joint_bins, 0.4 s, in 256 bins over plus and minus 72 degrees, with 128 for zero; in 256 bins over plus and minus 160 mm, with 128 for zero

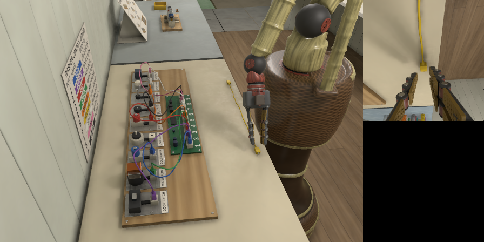R joints -42 -37 96 96 79 30 -133, 211 352 52, -13 55 -82, -97 -23 0, 27. Torso joints 290. Base. Camera 358 1230 807, 12 -78 -62, -99 -15 -1

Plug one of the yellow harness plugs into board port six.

128 137 128 124 136 128 117 52 128 128 128 128
